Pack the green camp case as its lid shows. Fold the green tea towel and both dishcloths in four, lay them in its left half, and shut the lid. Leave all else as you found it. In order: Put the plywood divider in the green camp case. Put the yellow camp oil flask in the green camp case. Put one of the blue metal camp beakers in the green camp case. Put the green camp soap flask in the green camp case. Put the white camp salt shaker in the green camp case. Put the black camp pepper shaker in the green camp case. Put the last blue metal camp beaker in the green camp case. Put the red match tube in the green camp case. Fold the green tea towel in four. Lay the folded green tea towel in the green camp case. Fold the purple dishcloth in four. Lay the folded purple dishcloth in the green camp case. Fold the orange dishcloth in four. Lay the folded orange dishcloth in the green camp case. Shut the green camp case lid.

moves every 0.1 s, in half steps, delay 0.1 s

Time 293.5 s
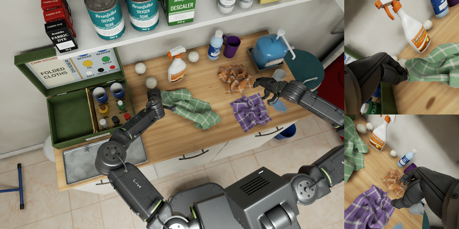C569 R603743374498600503458496590053t513507605i518572606m503572605r489573602l476574592e672703303 L483770377498599516512516402000t513466604i518456606m504465604r490462602l477460592e450700287

L448552502498496501500
L454544502498496501500
L464534499498496501500
L475524500
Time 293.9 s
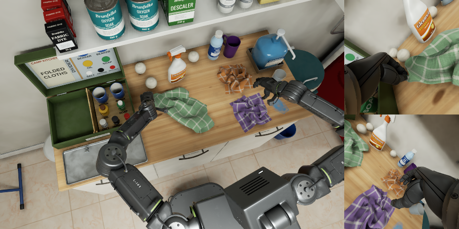C569 R603743374498600503458496590053t513507605i518572606m503572605r489573602l476574592e672703303 L474780377498599514514515402000t513466604i518456606m504465604r490462602l477460592e450705287

L485514499
hold
hold
hold
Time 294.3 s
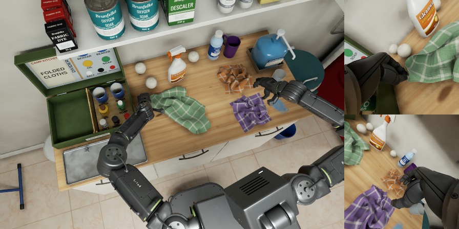C569 R603743374498600503458496590053t513507605i518572606m503572605r489573602l476574592e672703303 L471783378498599514515514402000t513466604i518456606m504465604r490462602l477460592e450708287

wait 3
R480508502505494503500t500503500i500499500m500498500r500498500l500498500
R456520508508486506500t500506500i500493500m500492500r500492500l500492500
R432534516514478510500i500489500m500489500r500489500l500490500
R414542520519474513500t500505500i500494500m500495500r500495500l500496500
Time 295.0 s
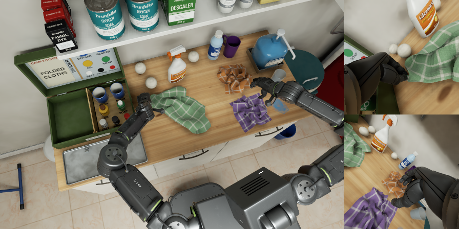C569 R598745375496600506453493588045t513511605i518568606m503567605r489568602l476569592e671703304 L471783378498599514515514402000t513466604i518456606m504465604r490462602l477460592e450708287

R406548522521472514500t500504500i500495500m500496500r500496500l500497500
R402550524521470514500t500504500
R402550524522468516500t500504500
R402548522522468516500t500506499i500496499m500498500
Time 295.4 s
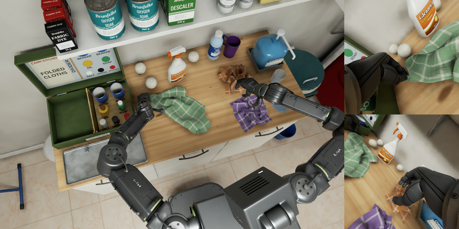C569 R582753380486598516440479577034t513515605i518561606m503562605r489562602l476564592e665705312 L471783378498599514515514402000t513466604i518456606m504465604r490462602l477460592e450708287

R406548522521468518500t500502500i500500499m500499500
R408550522517468520500i500501500e445528550
R413550522515466520500
R413550524513466521500t500499500
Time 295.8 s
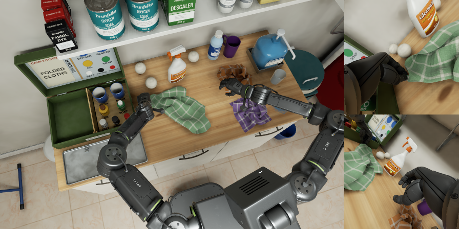C569 R565762384472593522430464561030t513518604i518561605m503561605r489562602l476564592e657711321 L471783378498599514516514402000t513466604i518456606m504465604r490462602l477460592e450708287

R415550524514466523500
R416548527514466523500
R419546529514466523500
R420546531513466521500
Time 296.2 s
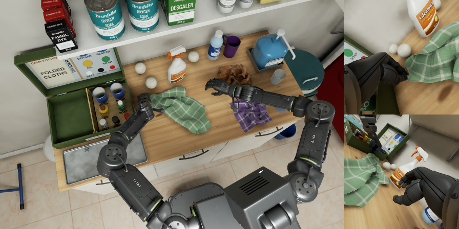C569 R549771389455587521424450542031t513518604i518561605m503561605r489562602l476564592e643711331 L471783378498599514516514402000t513466604i518456606m504465604r490462602l477460592e450707287

R418546527513464521500
R418548525511466522500e369566524
R420556520510472518500e370590509
R425562516507480515500e374608489
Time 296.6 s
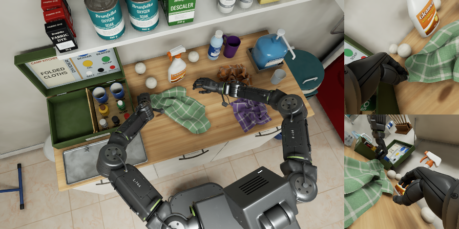C569 R534779395440579516425438522031t513517604i518561605m503561605r489562602l476564592e621714339 L471783378498599514516514402000t513466604i518456606m504465604r490462602l477460592e450707287

R438554510506490511500
R452540507
R468522504
R475510502
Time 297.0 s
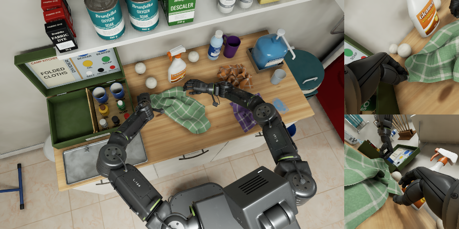C569 R523788397435575513427433515031t513517604i518561605m503561605r489562602l476564592e602730337 L471783378498599514516514402000t513466604i518456606m504465604r490462602l477460592e450707286

R479502501
R482500502
R484498501
R485498499500500500500
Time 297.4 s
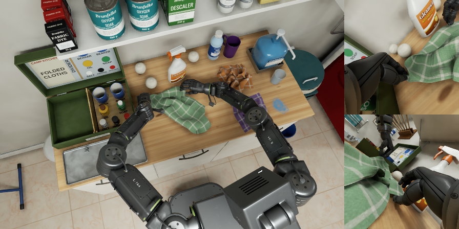C569 R519789398435574514427433515031t513517604i518561605m503561605r489562602l476564592e594734334 L471783378498599514515514402000t513466604i518456606m504465604r490462602l477460592e450707286

R489498497
R492496496
R496496495
hold
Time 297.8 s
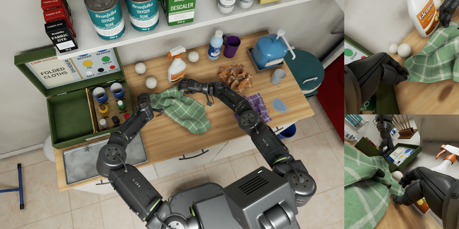C569 R517789399435574514427433515031t513518604i518561605m503561605r489562602l476564592e588737332 L471783378498599514515514402000t513466604i518456606m504465604r490462602l477460592e450707286

hold
hold
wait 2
R502498493t500503500i500497500m500497500r500497500l500498500
Rt500505500i500495500m500495500r500495500l500495500e474520483
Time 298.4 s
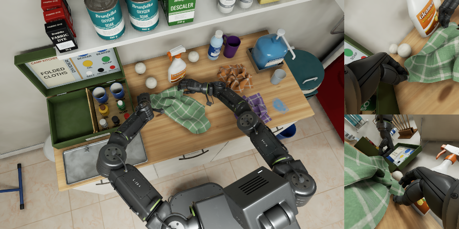C569 R517789399435574514427433515031t513518604i518561605m503561605r489562602l476564592e587737331 L471783378498599514515514402000t513466604i518456606m504465604r490462602l477460592e450707286

R499498492i500495500r500495500
R499500492t500504500i500494500m500495500r500495500l501495500e497504497
Rt500504500i500494500m500495500r500495500l501494500
Rt500504500i500494500m500495500r500495500
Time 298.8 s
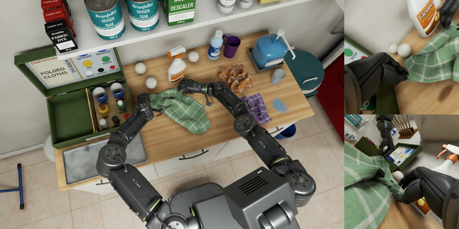C569 R516790399435575514427433515020t513523604i518555606m503555605r489555602l477558592e584740329 L471783378498599514516514402000t513466604i518456606m504465604r490462602l477460592e450707286

Rt500504500i500494500m500495500r500495500l500495500
Rt500505500i500494500m500495500r500495500l500495500
R502496493t500505500i500493500m500495500r500495500l500495500
Rt500506500i500493500m500494500r500495500l500494500
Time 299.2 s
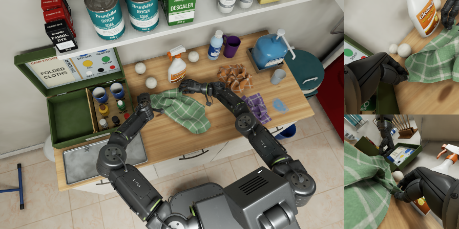C569 R516790399435574514427433515010t513526605i518548606m503549606r489549602l477551592e585739330 L471783378498599514515514402000t513466604i518456606m504465604r490462602l477460592e450707286

Rt500506500i500493499m500494500r500495500l500494500
Rt500506500i500493498m500494500r500495500l500494500
Rt500508499m500493499r500495500l500494500
Rt500509497i499494498m500497498r500494500l500495500
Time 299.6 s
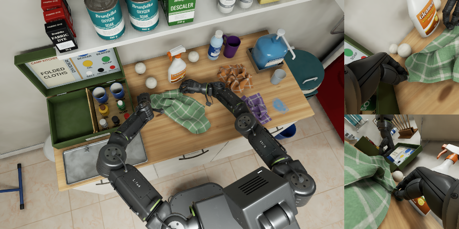C569 R516790399435574514427433515002t513529606i518543606m503543607r489543602l477544592e585739330 L471783378498599514516514402000t513466604i518456606m504465604r490462602l477460592e450707286

Rt501520493i498488495m501494497
Rt503529487i497483492m501491495
Rt504532485i497481491m501490495
Ri497481491
hold
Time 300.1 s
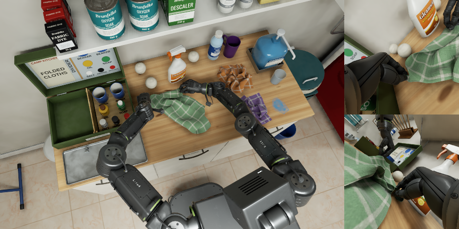C569 R516790399435574514427433515000t513531605i519543606m502543606r489538602l477540592e585739330 L471783378498599514516514402000t513466604i518456606m504465604r490462602l477460592e450707286

hold
hold
R506484492 L502492493t503475487i498517492m500504497
R507472489 L501484491t503474487
R511454484 L501472489
